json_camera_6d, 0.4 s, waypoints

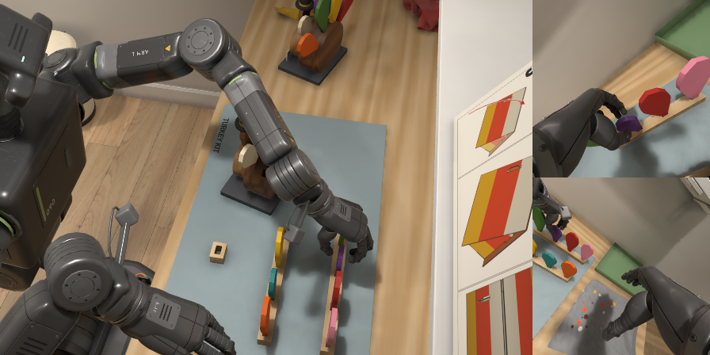R -111 232 813, 0 62 78, 98 15 -11, 96, tips 15 -12 123, 21 106 124, 4 106 125, -13 107 122, -28 104 102. L 145 143 1112, 0 62 79, -98 -15 11, 30, tips 15 -24 124, 24 -69 125, 6 -69 125, -10 -40 66, -21 -39 60. Base. Camera 1073, 0 -62 -78
{"right": {"position": [-0.111, 0.232, 0.813], "rotation": [0.190, -0.769, 0.610, 0.982, 0.152, -0.115], "gripper": 0.096, "thumb": [0.015, -0.012, 0.123], "index": [0.021, 0.106, 0.124], "middle": [0.004, 0.106, 0.125], "ring": [-0.013, 0.107, 0.122], "little": [-0.028, 0.104, 0.102]}, "left": {"position": [0.145, 0.143, 1.112], "rotation": [-0.183, 0.772, -0.609, -0.983, -0.145, 0.111], "gripper": 0.030, "thumb": [0.015, -0.024, 0.124], "index": [0.024, -0.069, 0.125], "middle": [0.006, -0.069, 0.125], "ring": [-0.010, -0.040, 0.066], "little": [-0.021, -0.039, 0.060]}, "base": [0.000, 0.000, 0.000]}

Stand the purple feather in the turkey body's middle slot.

{"right": {"position": [-0.111, 0.232, 0.813], "rotation": [0.190, -0.769, 0.610, 0.982, 0.152, -0.115], "gripper": 0.096, "thumb": [0.015, -0.012, 0.123], "index": [0.021, 0.106, 0.124], "middle": [0.004, 0.106, 0.125], "ring": [-0.013, 0.107, 0.122], "little": [-0.028, 0.104, 0.102]}, "left": {"position": [0.145, 0.143, 1.112], "rotation": [-0.183, 0.772, -0.609, -0.983, -0.145, 0.111], "gripper": 0.010, "thumb": [0.016, -0.036, 0.124], "index": [0.022, -0.062, 0.125], "middle": [0.003, -0.060, 0.126], "ring": [-0.010, -0.040, 0.067], "little": [-0.021, -0.039, 0.060]}, "base": [0.000, 0.000, 0.000]}
